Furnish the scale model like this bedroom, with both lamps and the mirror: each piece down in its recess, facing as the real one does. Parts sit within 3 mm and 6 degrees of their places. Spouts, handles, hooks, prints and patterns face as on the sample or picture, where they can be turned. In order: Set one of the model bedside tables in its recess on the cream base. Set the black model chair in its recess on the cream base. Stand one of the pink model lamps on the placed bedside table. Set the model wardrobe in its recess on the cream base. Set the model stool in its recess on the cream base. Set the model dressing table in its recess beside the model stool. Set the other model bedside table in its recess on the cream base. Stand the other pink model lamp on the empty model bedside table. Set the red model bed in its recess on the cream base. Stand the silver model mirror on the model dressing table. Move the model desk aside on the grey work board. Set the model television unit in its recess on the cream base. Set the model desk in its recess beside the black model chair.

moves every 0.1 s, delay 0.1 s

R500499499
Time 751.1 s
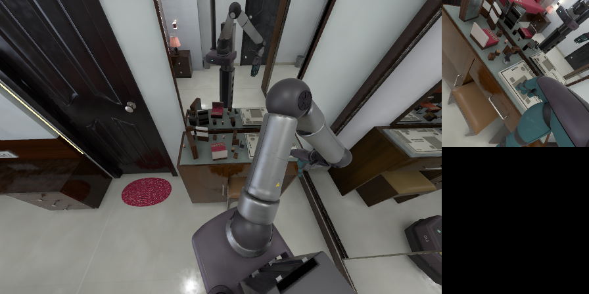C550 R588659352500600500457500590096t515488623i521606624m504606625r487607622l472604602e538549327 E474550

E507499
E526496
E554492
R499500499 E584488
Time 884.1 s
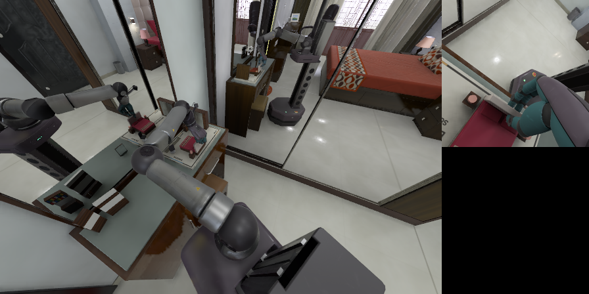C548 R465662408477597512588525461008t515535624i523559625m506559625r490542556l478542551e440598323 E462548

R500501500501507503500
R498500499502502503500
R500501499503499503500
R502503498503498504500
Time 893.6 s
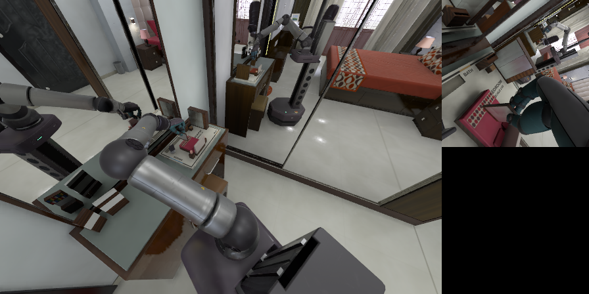C548 R440650414533594507522485596001t515538625i523554626m506553626r490543556l478541551e442571303 E462548

R502494530503476500500
R502494530503476500500
R502495530503475501500
R502495530503475501500
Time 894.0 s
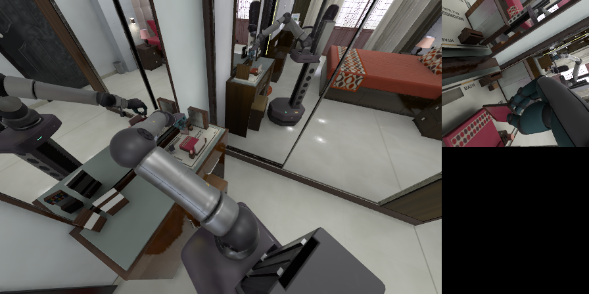C548 R441648425530593519494482598001t515538625i523554626m506553626r490543556l478541551e447567309 E462548

R502496529503476501500
R502496529503476502500
R501497528502476502500
R501497528502475502500
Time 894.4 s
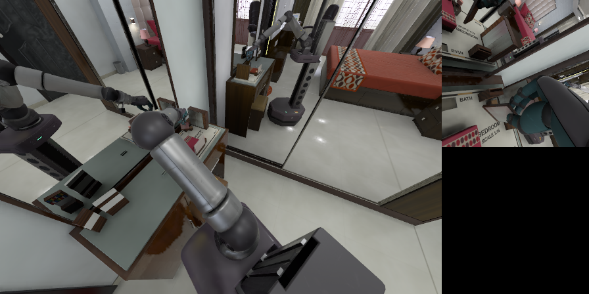C548 R440648435523593529467479592001t515538625i523554626m506553626r490543556l478541551e457562318 E462548

R501498528502475502500
R501498527502475502500
R500498526502476502500
R500499525502476502500
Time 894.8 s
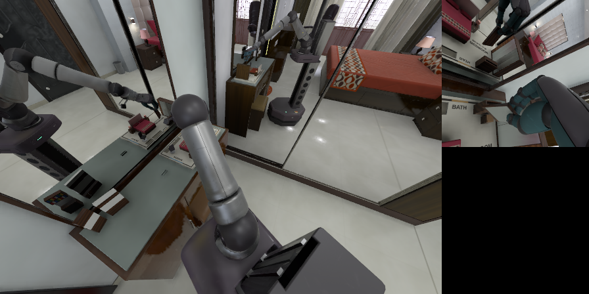C548 R440648444512593536442477578001t515538625i523554626m506553626r490543556l478541551e478559334 E462548

R500500523501477502500
R501501522501477503500t499514495m499490494
R502501521501477503500
R503504520501479503500
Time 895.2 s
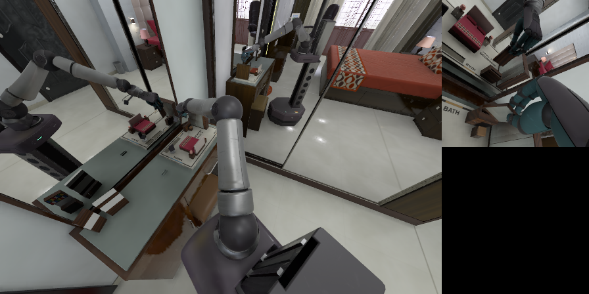C548 R438649452501592539423476559001t515537625i523554625m506553625r490543556l478541551e504569350 E462548

R504506518500481502500
R503510514500483502500
R502510510500487502500
R501509506500491501500
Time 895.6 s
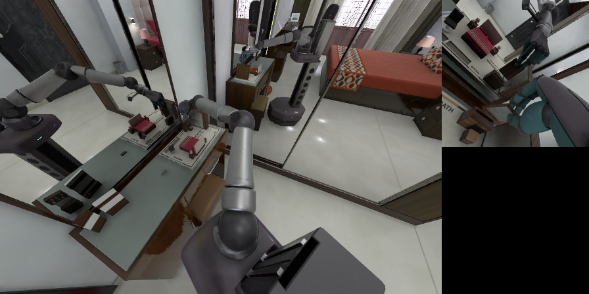C548 R438651458490592538413474541001t514537625i523554625m506552625r490543556l478541551e519589359 E462548

R500506502
hold
R500501499500499501500
hold
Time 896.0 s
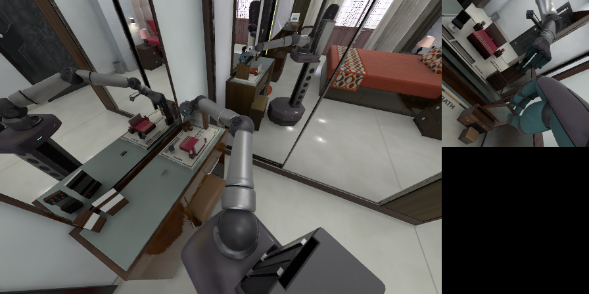C548 R439653460488592538410473536001t514537625i523554625m506552625r490543556l478541551e520597361 E462548

hold
R500499498
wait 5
R499498498
hold
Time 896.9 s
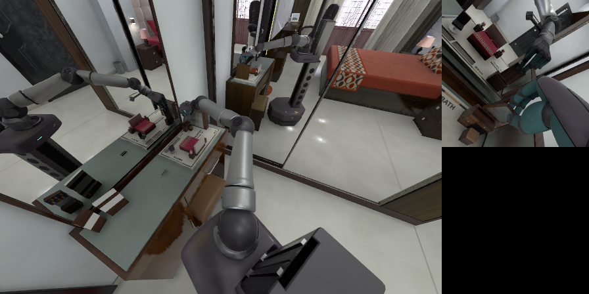C548 R438653460487592537411473535001t514537625i523554625m506552625r490543556l478541551e520597361 E462548

R499498498
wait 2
R500499498500500499500
R499500498498500499500
R499501497497500499500
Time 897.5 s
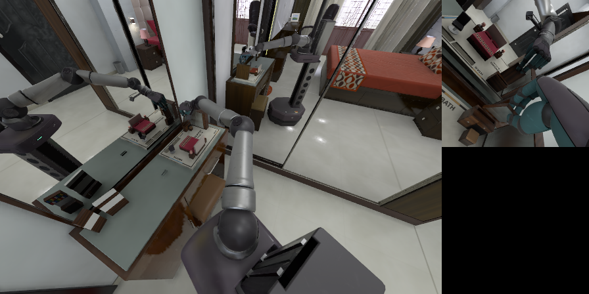C548 R438653459487592537410473535001t514537625i523554625m506552625r490543556l478541551e520597361 E462548

R499503498
R500504498
R501503499
R502502499
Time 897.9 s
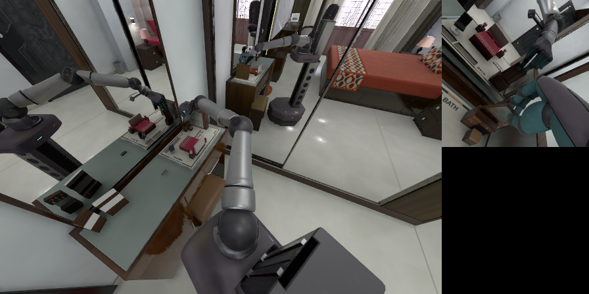C548 R438654459488593535410475536001t514537625i523554625m506552625r490543556l478541551e519597361 E462548

R503501500
R503500500500500498500
R500499500499500496500
R496499500499500494500
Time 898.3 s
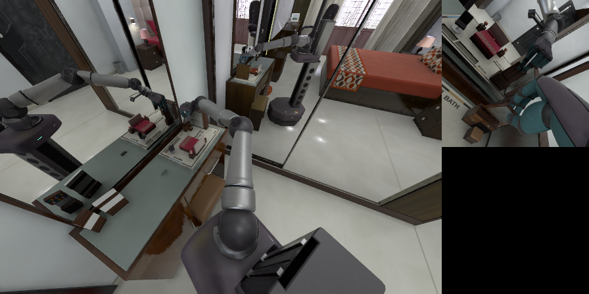C548 R439655459488593535410475536001t514537625i523554625m506552625r490543556l478541551e519598361 E462548

R493500500499500491500
R492501500499500490500
R492502500498501489500
R492502500498501489500
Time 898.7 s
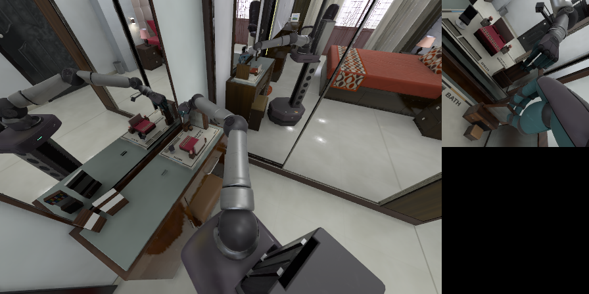C548 R437655460496594533408484536001t514537625i523554625m506552625r490543556l478541551e512596361 E462548

R492501500498500489500
R492502500499500490500
R492502500499500490500
R493501499499500492500
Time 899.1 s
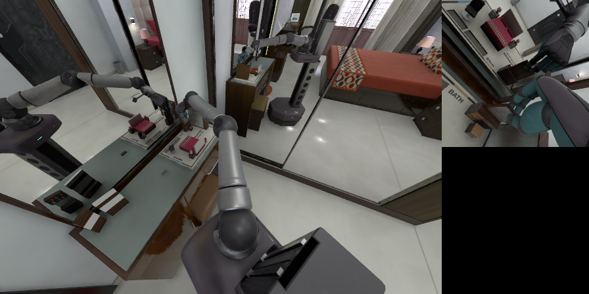C548 R435656460508595531407496537001t514537625i523554625m506552625r490543556l478541551e502597361 E462548

hold
hold
hold
hold
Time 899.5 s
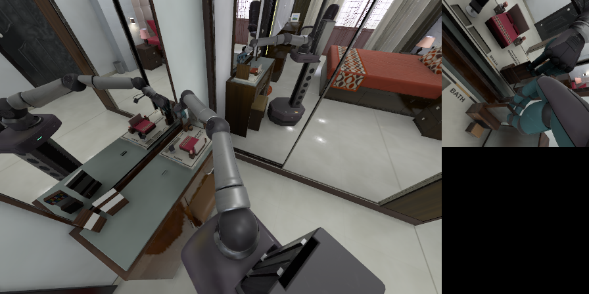C548 R434657460515594530407503537001t514537625i523554625m506552625r490543556l478541551e496599360 E462548

hold
Rt500507498i500497499m500495498
R500498499t501500500i500500501m500499500
Rt500498500i500502500m500502500
Rt500496500i500504500m500504500
R501498499t500493499i500510499m500510499r500499502l500499501
R501498498i500508500m500509500r500496504l501498505
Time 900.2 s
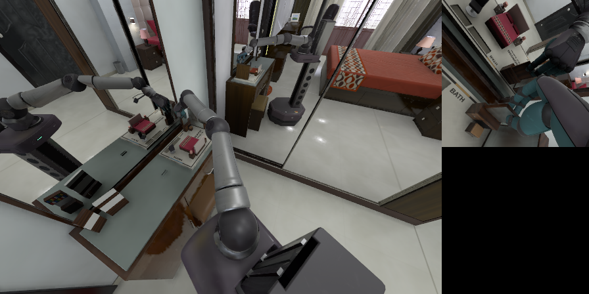C548 R433657460515594530407503537007t515534625i523557626m506556625r490543556l478541551e496599360 E462548

R500497495t500497500i500505500r500499505l500499504
R497498490r500499503l500499503
R493497481t500501500r500501504l501499504
R488496471499499500500t500496500i500505500m500506500l501499504
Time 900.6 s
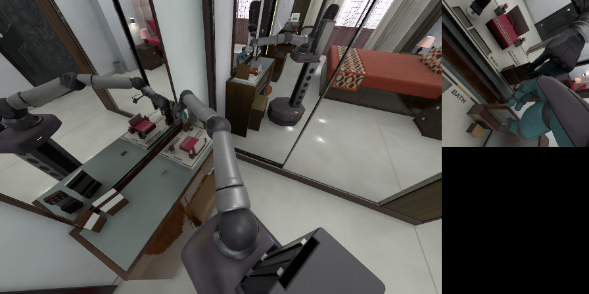C548 R433656458515594530407503537019t515529625i523563626m506563625r490541561l478540555e497597360 E462548

R484494460t500492500i500508500m500508500r500501503
R480493453499498501500t500493500m500507500r500500502
R477493446499498501500l500500501e509462486
R474493442499498501500r500499501e504463484
